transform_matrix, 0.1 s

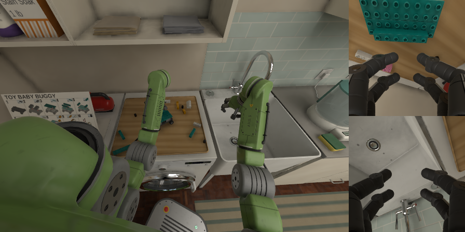R 653 -41 166, 41 11 -91, 7 99 15, 44, tips 18 -30 146, 18 30 146, -18 30 146, -18 -30 146. L 531 371 136, 20 34 -92, -87 49 0, 27, tips 18 22 146, 18 -21 146, -18 -19 146, -18 19 146. Base. Camera 101 38 680, 58 27 -77, 43 -90 0
right matrix: -0.909 0.072 0.410 0.653 0.128 0.985 0.111 -0.041 -0.396 0.154 -0.905 0.166; gripper: 0.044; thumb: 0.018 -0.030 0.146; index: 0.018 0.030 0.146; middle: -0.018 0.030 0.146; ring: -0.018 -0.030 0.146
left matrix: -0.454 -0.869 0.195 0.531 -0.802 0.494 0.335 0.371 -0.388 -0.005 -0.922 0.136; gripper: 0.027; thumb: 0.018 0.022 0.146; index: 0.018 -0.021 0.146; middle: -0.018 -0.019 0.146; ring: -0.018 0.019 0.146
base: 0.000 0.000 0.000

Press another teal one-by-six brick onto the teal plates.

right matrix: -0.908 0.072 0.413 0.650 0.128 0.986 0.109 -0.040 -0.399 0.152 -0.904 0.169; index: 0.018 0.031 0.146; middle: -0.018 0.031 0.146; ring: -0.018 -0.031 0.146
left matrix: -0.454 -0.869 0.196 0.528 -0.802 0.495 0.335 0.372 -0.388 -0.005 -0.922 0.137; thumb: 0.018 0.022 0.147; index: 0.018 -0.022 0.147; middle: -0.018 -0.023 0.147; ring: -0.018 0.022 0.147
base: 0.008 -0.016 0.068
